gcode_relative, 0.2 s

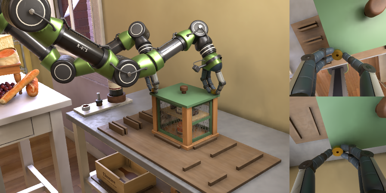R 734 -337 218, 14 1 -99, 4 100 2, 19, tips 0 -21 144, 12 16 146, -12 15 146. L 574 -156 218, 14 -3 -99, -32 -95 -1, 20, tips 0 19 145, 12 -18 146, -12 -17 146. Base. Camera -236 -1290 688, 52 78 -34, 82 -57 -6

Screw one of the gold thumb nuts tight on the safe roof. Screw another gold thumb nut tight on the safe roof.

T1 G91 G1 X0.5 Y-0.2 Z-0.5 A0.0 B-0.1 C-1.0 S4.7
T1 M100 (thumb) 0.0 -6.0 2.4
T1 M100 (index) 0.0 6.2 2.0
T1 M100 (middle) 0.0 6.5 2.3
T2 G91 G1 X0.0 Y-0.2 Z-0.3 A-0.1 B0.0 C-6.5 S4.9
T2 M100 (thumb) 0.0 4.6 1.9
T2 M100 (index) 0.0 -3.3 1.4
T2 M100 (middle) 0.0 -3.6 0.2
